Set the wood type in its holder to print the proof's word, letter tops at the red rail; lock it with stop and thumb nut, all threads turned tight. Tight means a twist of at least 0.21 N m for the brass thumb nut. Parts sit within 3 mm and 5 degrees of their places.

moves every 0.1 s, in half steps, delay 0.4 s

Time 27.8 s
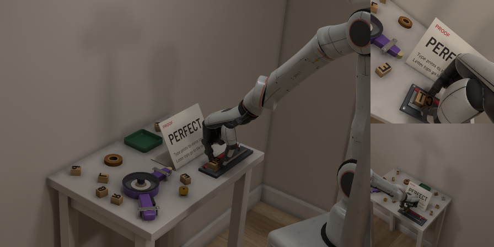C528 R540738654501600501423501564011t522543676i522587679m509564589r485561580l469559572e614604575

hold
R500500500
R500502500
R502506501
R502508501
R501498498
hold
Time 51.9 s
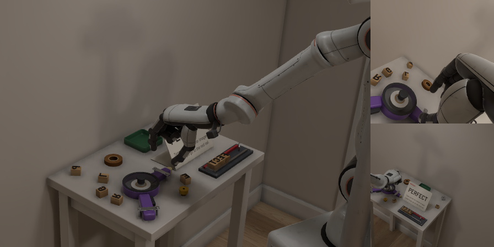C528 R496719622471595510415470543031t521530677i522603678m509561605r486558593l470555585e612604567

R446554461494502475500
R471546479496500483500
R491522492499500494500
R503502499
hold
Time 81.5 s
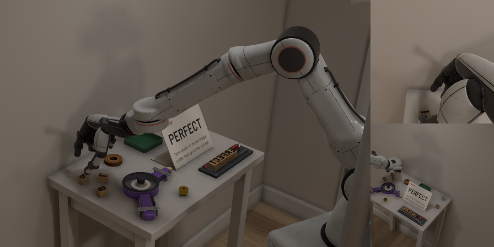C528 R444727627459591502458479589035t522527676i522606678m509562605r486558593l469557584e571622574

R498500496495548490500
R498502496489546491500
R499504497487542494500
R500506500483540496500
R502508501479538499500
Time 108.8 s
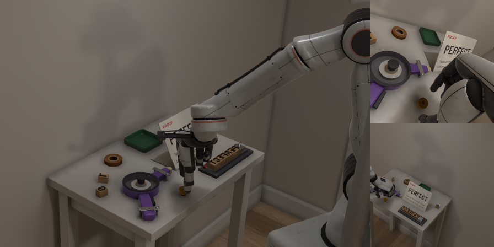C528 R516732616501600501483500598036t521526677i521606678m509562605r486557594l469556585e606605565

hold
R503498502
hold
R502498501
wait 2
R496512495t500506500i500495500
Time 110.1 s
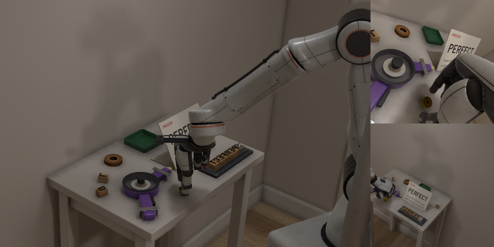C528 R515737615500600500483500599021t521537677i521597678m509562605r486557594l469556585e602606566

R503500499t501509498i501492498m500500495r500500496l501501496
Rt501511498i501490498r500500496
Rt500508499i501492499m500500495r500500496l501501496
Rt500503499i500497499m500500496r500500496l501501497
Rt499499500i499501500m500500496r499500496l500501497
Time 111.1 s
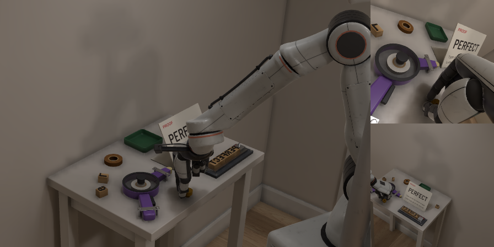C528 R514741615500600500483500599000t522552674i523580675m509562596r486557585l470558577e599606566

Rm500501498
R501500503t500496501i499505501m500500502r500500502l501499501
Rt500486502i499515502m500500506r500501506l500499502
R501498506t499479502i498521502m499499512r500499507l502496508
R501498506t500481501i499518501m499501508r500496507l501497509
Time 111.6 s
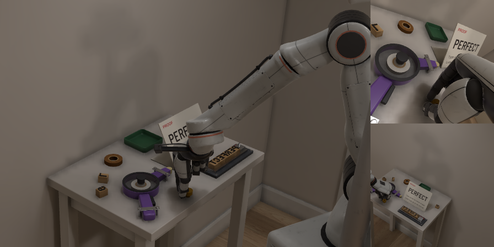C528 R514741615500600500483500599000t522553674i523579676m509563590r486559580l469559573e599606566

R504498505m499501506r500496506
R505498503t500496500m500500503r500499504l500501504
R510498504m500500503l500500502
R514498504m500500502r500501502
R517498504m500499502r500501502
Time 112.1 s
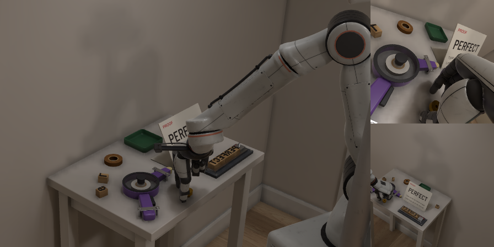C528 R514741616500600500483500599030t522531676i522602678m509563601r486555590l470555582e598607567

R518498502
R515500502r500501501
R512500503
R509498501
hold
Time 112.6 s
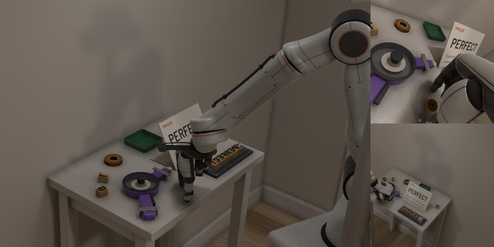C528 R517741617500600500483500599031t521530677i522603678m509562605r486557593l470555584e601606567

hold
hold
Rt500505500i500496500
R502498497t500510500i500490500
Rt500511500i500489500
R504498498t500511500i500489500
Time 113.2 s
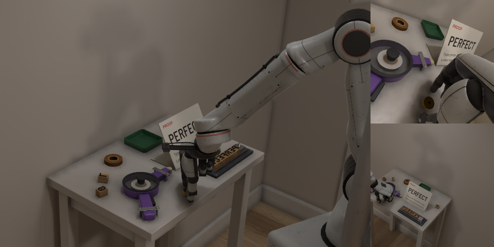C528 R519741617500600500483500599031t521530677i522603678m509561605r486557594l470555584e602606566

Rt500499500i500499500
Rt500504499i500495499m500500499r500500499l501500499
R502500501t501510497i501489497m500500496r500500496l501501497
Rt501517496i502483496m500499495r500500496l501501496
Rt501515496i502486496m500500495r500500496l501501496
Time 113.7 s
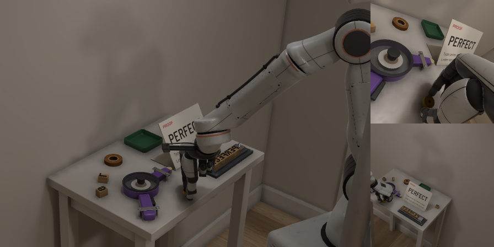C528 R519741616500600500483500599012t522543677i522591678m509561605r486557594l470555584e602605566

Rm500500495r500500496l501501496
Rt501515496i502486496m500500495r500500496
Rm500500496r500501496l500501497
R503494502499502502500m500500496r500501496l500501497
R509472508501510510500m500500496r500501496l500501497
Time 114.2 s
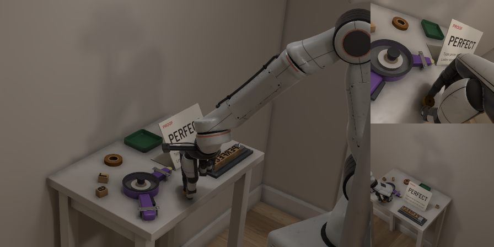C528 R519741616500600500483500599008t522545676i522588677m509561599r486557588l470557579e602605566

R518446516502518520500m500500496r499501496l500501497
R531438534500536526500
R540446549498552529500m500501497r499502498l500501498
R546458558499562528500
R549468562500564522500m500502498r500502499
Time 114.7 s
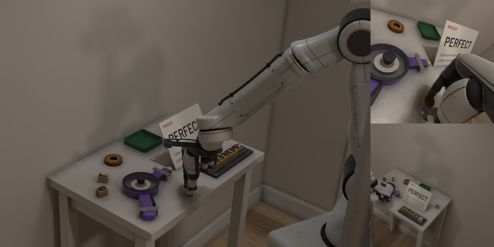C528 R521735618492600501490498600008t521545676i522588678m509562592r486558582l470558574e609604565

R548478566501566517500
R545484567501566513500
R545490567501570506500
R544494566501570498500
R541496566500570496500
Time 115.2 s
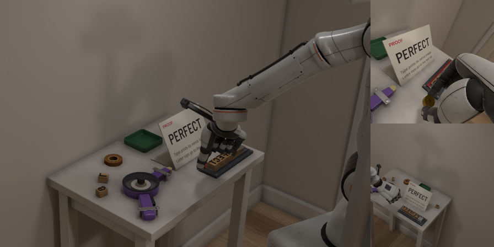C528 R531724634471595511544503590009t521545676i522588678m509564589r486560580l469559572e617603564

R538500567497570493500
R536502566494568491500
R535504565492568490500
R532506561488566490500
R532508558485562493500
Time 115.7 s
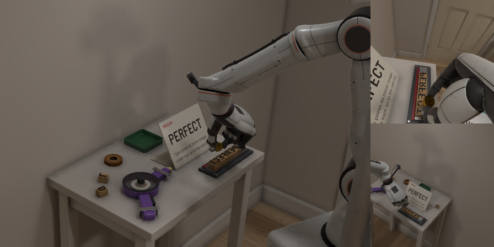C528 R544722653482595527589505545009t521545676i522588678m509564589r486560580l469559572e603606573

R531510555482560498500
R532510554480560502500
R532512554476560504500
R530516550476554508500
R526520540479544510500
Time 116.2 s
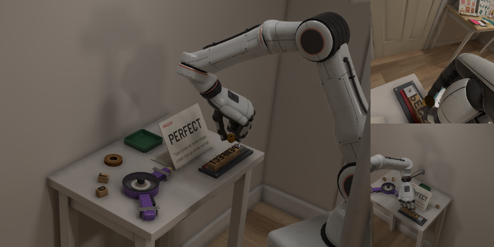C528 R553724668502598519599501485009t521545676i522588678m509564589r486560580l469559572e587617594

R522522528483534508500
R514514516490518505500
R504504505
R500498500502500501500
R501498498
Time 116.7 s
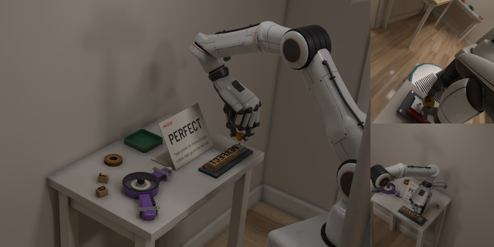C528 R560728679500600497581498441009t521545676i522588678m509564589r486560580l469559572e586633616

hold
R501500498
R501504498
R501504498
R501504498497500501500t503514496r499501499
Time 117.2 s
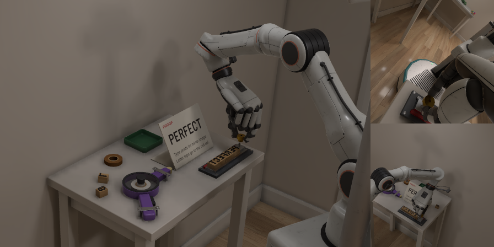C528 R560729679499600496579498439009t521545676i522588678m509564589r486560580l469559572e586634617

R501504498
R501504498500500500500
R501504498
R501504498
R501506498
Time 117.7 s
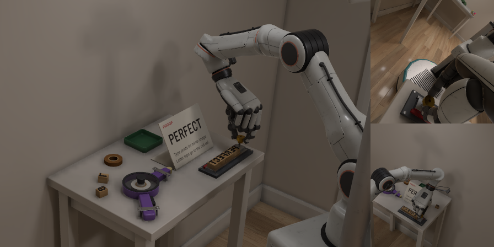C528 R560731679499600494579497439009t522545676i522588678m509564589r485561580l469559572e586635618

R501498498
hold
hold
hold
Rt500514496
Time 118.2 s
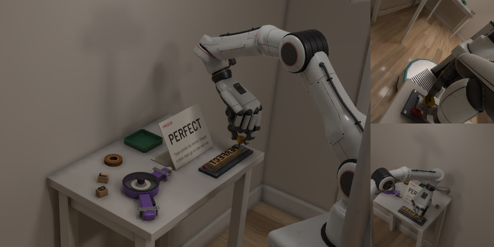C528 R560731679499600495579498439009t523545676i522588678m509564589r485561580l469559572e586635618

hold
hold
R501498498
hold
R501500498
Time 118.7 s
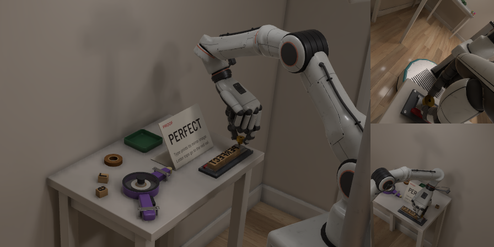C528 R560731679499600495579497439009t522545676i522588678m509564589r485561580l469559572e586635618

R501504498
R501504498
R501504498
R501506498
R503508499
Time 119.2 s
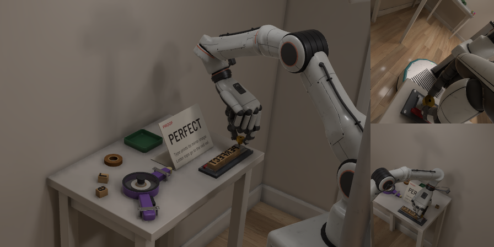C528 R560731679499600495579497439009t522545676i522588678m509564589r485561580l469559572e586635618

R503506499
R503504499
R503504499
R501498498
hold
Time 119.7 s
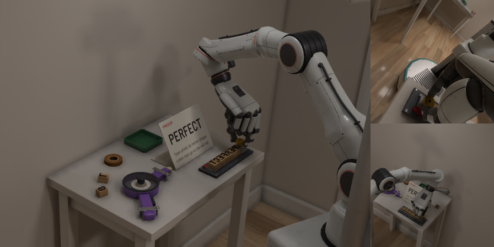C528 R560733679499600495579497439009t522545676i522588678m509564589r485561580l469559572e585635618

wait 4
R503498499t501512497i502487496
Rt500506499i501494499
R504498498506500499500t500499500i500501500l500500501
R505500496510500499500l500500501
R504500498510500499500t501499500i500502500l501500500
Rt501499500i500502500l501500500
R501498498500500500500t501498500i500503500
hold
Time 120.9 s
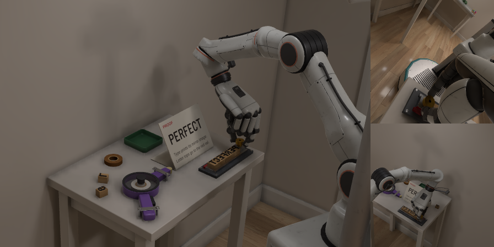C528 R560733679500600498579499439012t521543676i522589678m509564589r485561580l468559573e586634616

hold
R503498499t499499500i499502500m500498507r500500504l500499502
Rt499499500m500497510r501499506l501496505
Rt499498500m500499506r501497510l501496506
R501498498m499500509l501498507
Rr499500505l501500505
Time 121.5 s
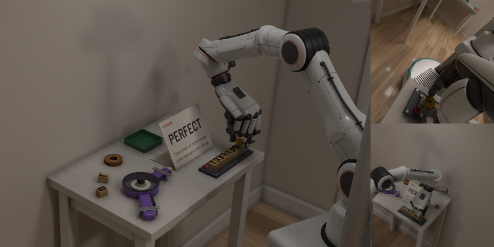C528 R560733679500600500579500439016t522540676i522592678m509564589r485561580l469559573e586633616

Rm499501507r500500503l501501504
Rm500501503r500500503l501500503
Rm500501502
Rr500499502
Rt500504500i500496500m500500501
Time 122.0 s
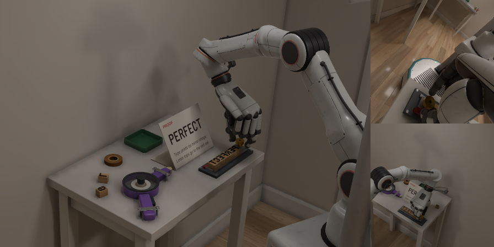C528 R560733679500600500579500439018t521539676i521595678m509561603r486558591l470556582e586633616

hold
Ri500496500
Rt500503500i500495500
Rt500498500
Ri500495500
Rt500501500i500499500
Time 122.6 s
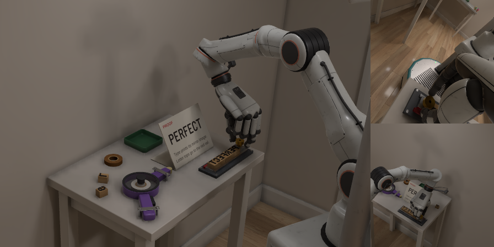C528 R560733679500600500579500439013t521542676i522592678m509561605r486557594l470555584e586633616

Rt501507499i501494498m500500499r500500498l500500499
R501498498t501513497i502489496m500500495r500500496l500500496
Rt501515496i502486495r500500496l501501496
Ri502487496m500500495r500500496l501501496
Ri502487496m500500496r500500496l501501496
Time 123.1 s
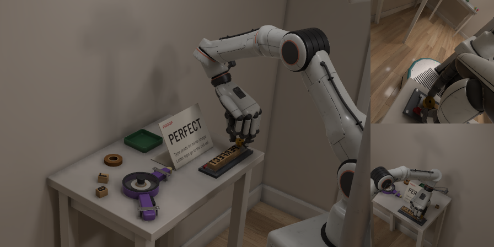C528 R560733679500600500579500439012t521541676i522588678m509562605r486557594l470555584e586633616

Rm500500496r500500496
Rm500500496r500501496l500501497
Rm500500496r500501496l500501497
Rm500500496r499501496l500501497
Rm500500496r499501496l500501497
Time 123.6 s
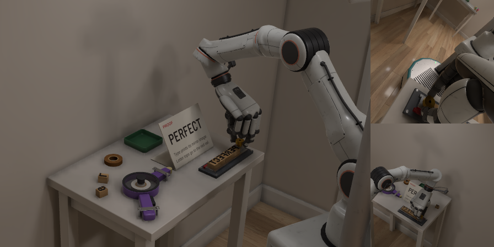C528 R560733679500600500579500439009t521543676i522586677m509562598r486557587l470557578e586633616

Rm500501496
hold
Rm500502498r500502499l500501499
hold
hold
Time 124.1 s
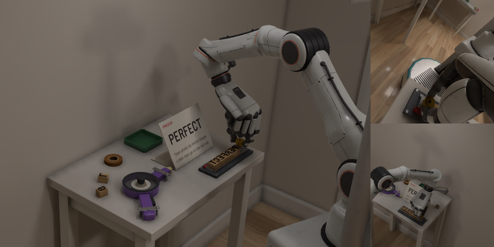C528 R560733679500600500579500439009t522543676i522586678m509562592r486558581l469558573e586633616

Rr499502499
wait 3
Rt501508498i501492498m500500502r500499501l500500501
Rt500496500i500504500m500500503r500499503l500499502
Rt498495500i502505500m500499504r500499504l501499503
Rt492498500i508502500m500500504l501499503
Rt485503500i514497500m500500503r500500503l501500503
Rt483508500i516492500m500500503
Rt488509500i510491500r500499502l501500502
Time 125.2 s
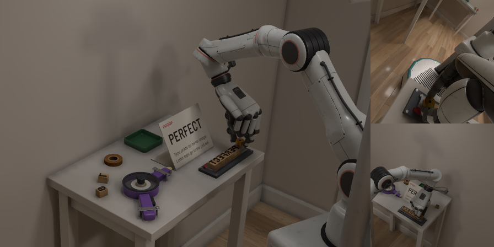C528 R560733679500600500579500439015t521541676i523589677m510564592r485560582l468559574e586633616

Rt499511500i502490499m500500502
Rt508513499i494487497r500499501
Rt512515498i492485495m500500501r500500501
Rt514509499i494489496m500500501l500500501
Ri494490496r500500501
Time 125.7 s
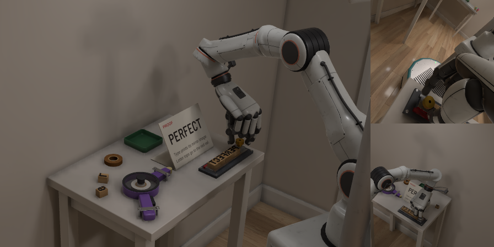C528 R560733679500600500579500439004t502547676i541582678m510564596r486559586l469558578e586633616

Rt514509498i493490495
Rt514510497i493489495m500500501r500500501
Rt514511496i493488494
Rt514513495i493488494
Rt514514495i494487494
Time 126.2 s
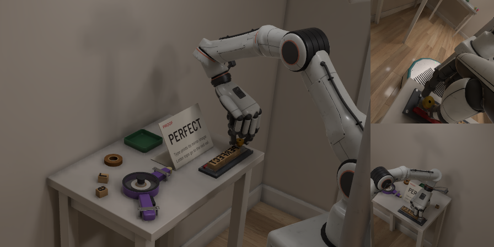C528 R560733679500600500579500439001t508549677i537580678m510564598r486559587l469558579e586633616

Rt512516495i495486495
Rt510517495i497485495
Rt503499500i497501500
Rt501496500i499504500
R503498499t500496500i501505500
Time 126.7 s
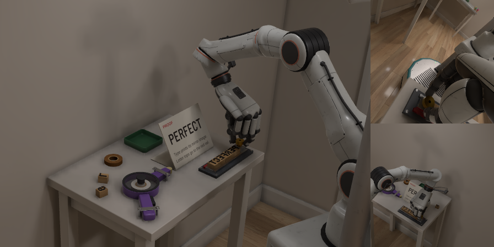C528 R560733679500600500579500439009t517544676i526586678m509564599r486559588l469558579e586633616

Rt495498500i505502500
Rt488502500i512498500l501499501
Rt484507500i516493500
Rt486509499i514492499
Rt494510499i505491499
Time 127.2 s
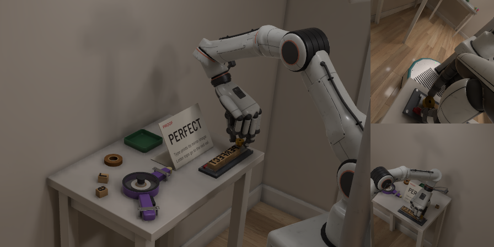C528 R560733679500600500579500439016t521540677i523590678m510564599r486559588l469558579e586633616

Rt505512499i497488498
Rt511514498i492485496
Rt514509499i493489496
Ri494490496
Rt513509499i494490496
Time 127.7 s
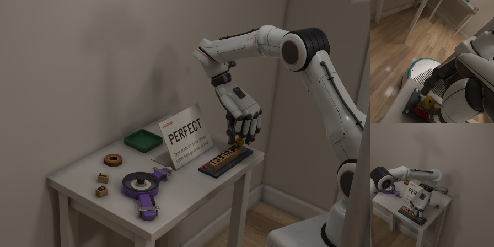C528 R560733679500600500579500439001t503550676i541580677m510564599r486559588l469557580e586633616

Rt513510497i493490495
Rt514511497i493489495
Rt515512496i493488495
Rt515514495i494487494
Rt514515495i494486494
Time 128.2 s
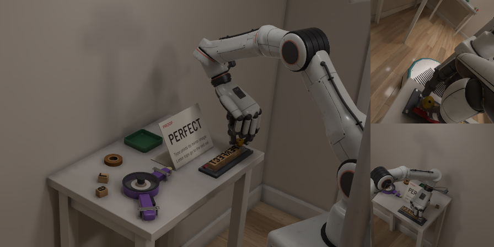C528 R560733679500600500579500439002t508549677i536581678m510564599r486559588l469557580e586633616

hold
Rt504500500i496501500
Rt502498499i499503500
Rt501496499i499505500
Rt498497499i503503499
